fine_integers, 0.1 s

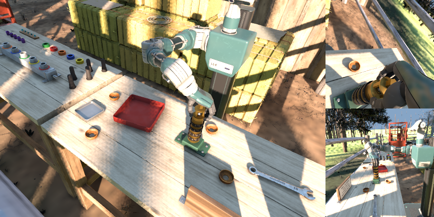R 519 94 181, 1 0 -100, -62 79 0, 40, tips 15 20 124, 21 74 125, 4 75 125, -12 69 122, -28 70 109. Base. Camera 1125 301 731, -65 -40 -65, -56 83 5
51880,9386,18073,-10216,29611,-29,3992,1547,1987,12429,2078,7444,12521,351,7515,12544,-1230,6855,12168,-2778,7049,10915,0,0,0

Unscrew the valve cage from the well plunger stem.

51955,9476,18018,-16835,26517,10,2529,1416,3598,12114,2026,6481,12335,403,6773,12352,-1235,6924,12174,-2763,7104,10913,3,2,1
